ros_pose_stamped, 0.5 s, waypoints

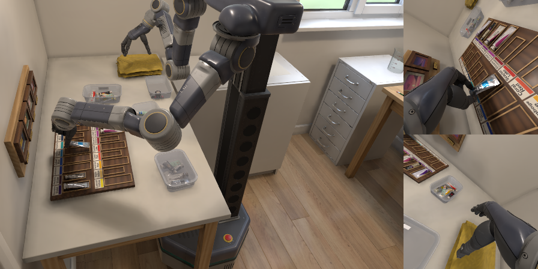R 252 -461 153, 0 0 -100, 100 0 0, 96, tips 15 -12 123, 21 106 124, 4 106 125, -13 107 122, -28 104 102. L 579 34 61, 26 0 -97, 3 100 0, 1, tips 15 -36 124, 17 -58 125, 7 -45 62, -10 -43 56, -22 -42 51. Base. Camera 451 947 804, -30 -72 -63, -95 31 9
right_pose: {position: {x: 0.2521, y: -0.4608, z: 0.1529}, orientation: {x: -0.707, y: -0.707, z: -0.001, w: 0.001}}
right_gripper: {position: 0.0960}
right_thumb: {thumb_x: 0.0150, thumb_y: -0.0121, thumb_z: 0.1231}
right_index: {index_x: 0.0211, index_y: 0.1057, index_z: 0.1242}
right_middle: {middle_x: 0.0040, middle_y: 0.1063, middle_z: 0.1253}
right_ring: {ring_x: -0.0125, ring_y: 0.1067, ring_z: 0.1216}
right_little: {little_x: -0.0281, little_y: 0.1044, little_z: 0.1022}
left_pose: {position: {x: 0.5792, y: 0.0338, z: 0.0610}, orientation: {x: 0.018, y: 0.991, z: 0.000, w: 0.129}}
left_gripper: {position: 0.0009}
left_thumb: {thumb_x: 0.0152, thumb_y: -0.0360, thumb_z: 0.1239}
left_index: {index_x: 0.0168, index_y: -0.0585, index_z: 0.1254}
left_middle: {middle_x: 0.0069, middle_y: -0.0453, middle_z: 0.0625}
left_ring: {ring_x: -0.0098, ring_y: -0.0427, ring_z: 0.0560}
left_little: {little_x: -0.0219, little_y: -0.0422, little_z: 0.0506}
base: {forward: 0.0000, left: 0.0000, turn_left: 0.000}

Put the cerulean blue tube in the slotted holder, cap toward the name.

right_pose: {position: {x: 0.2517, y: -0.4609, z: 0.1528}, orientation: {x: -0.707, y: -0.707, z: -0.001, w: 0.001}}
right_thumb: {thumb_x: 0.0149, thumb_y: -0.0120, thumb_z: 0.1231}
left_pose: {position: {x: 0.5843, y: 0.0357, z: 0.0567}, orientation: {x: -0.001, y: 0.991, z: 0.006, w: 0.131}}
left_gripper: {position: 0.0000}
left_thumb: {thumb_x: 0.0162, thumb_y: -0.0428, thumb_z: 0.1220}
left_index: {index_x: 0.0174, index_y: -0.0512, index_z: 0.1232}
left_middle: {middle_x: 0.0068, middle_y: -0.0448, middle_z: 0.0630}
left_ring: {ring_x: -0.0099, ring_y: -0.0421, ring_z: 0.0566}
left_little: {little_x: -0.0215, little_y: -0.0423, little_z: 0.0504}
